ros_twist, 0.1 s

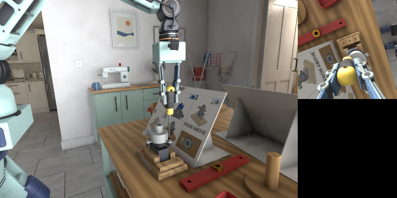R 577 -168 263, 0 0 -100, -100 5 0, 31. Base. Camera 287 -657 374, 39 90 -20, 91 -40 -4

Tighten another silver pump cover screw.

twist: {linear: {x: 0.000, y: 0.000, z: 0.000}, angular: {x: 0.02, y: -0.01, z: -0.04}}
gripper: {position: 0.022}
cmd_vel: {linear: {x: 0.000, y: 0.000}, angular: {z: 0.00}}
